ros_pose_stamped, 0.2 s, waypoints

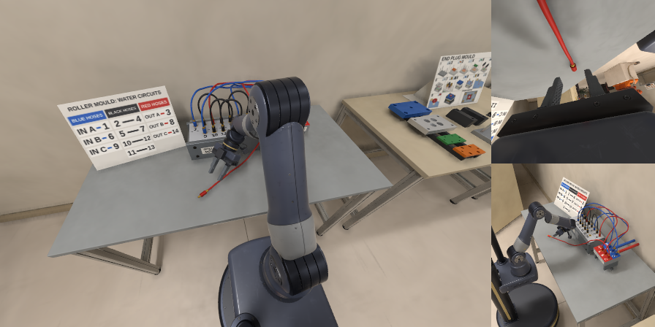R 432 180 870, -42 57 -71, -81 -59 1, 46. Base. Head -11 50. Camera 16 138 1425, 62 -13 -77, -20 -98 0
pose: {position: {x: 0.4321, y: 0.1801, z: 0.8703}, orientation: {x: -0.823, y: 0.419, z: 0.343, w: 0.170}}
gripper: {position: 0.0457}
base: {forward: 0.0000, left: 0.0000, turn_left: 0.000}
head: {pan: -0.199, tilt: 0.881}

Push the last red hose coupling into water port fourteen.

pose: {position: {x: 0.4179, y: 0.2002, z: 0.8612}, orientation: {x: -0.819, y: 0.428, z: 0.339, w: 0.174}}
gripper: {position: 0.0323}
